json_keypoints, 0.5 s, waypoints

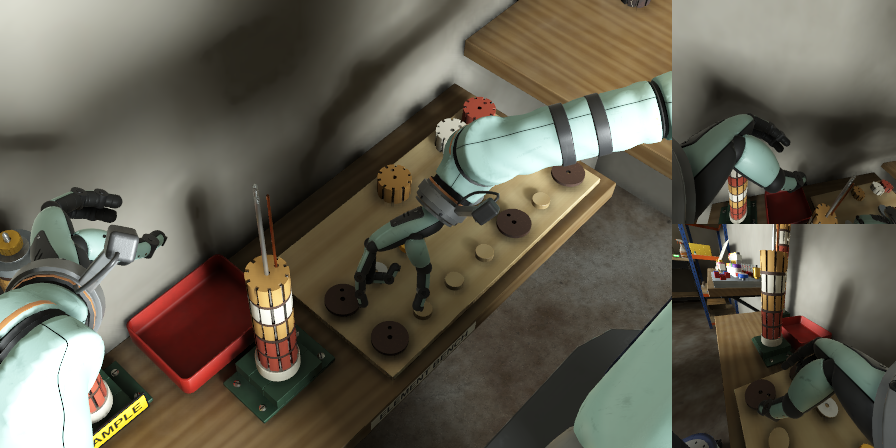R 401 -71 61, -41 49 -77, 77 64 0, 34, tips 13 7 104, 12 71 105, 5 36 62. L 469 181 381, 8 -81 -57, -100 -9 -1, 40, tips 13 -13 104, 18 -65 105, 4 -66 105. Base. Camera 32 378 949, 44 -43 -79, -71 -70 -2
{"right": {"points": [450.7, -130.8, 152.8, 380.8, -88.7, 60.7, 422.1, -54.2, 60.9], "thumb": [13.1, 7.5, 104.5], "index": [12.5, 71.1, 105.4], "middle": [5.3, 36.5, 62.3]}, "left": {"points": [459.6, 278.3, 449.5, 439.5, 177.9, 380.3, 498.9, 183.3, 380.7], "thumb": [12.8, -13.2, 104.4], "index": [17.7, -65.0, 105.1], "middle": [3.5, -66.0, 104.8]}, "base": [0.0, 0.0, 0.000]}

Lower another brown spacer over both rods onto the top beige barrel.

{"right": {"points": [436.3, -112.3, 119.9, 366.3, -70.4, 27.8, 408.0, -35.6, 28.0], "thumb": [13.2, 8.0, 104.5], "index": [12.5, 70.6, 105.7], "middle": [5.3, 36.5, 61.8]}, "left": {"points": [459.5, 278.3, 449.6, 439.1, 177.8, 380.3, 499.0, 183.3, 380.8], "thumb": [12.3, -12.6, 103.9], "index": [17.7, -65.3, 105.1], "middle": [3.5, -66.2, 104.8]}, "base": [-0.1, 0.1, 0.000]}
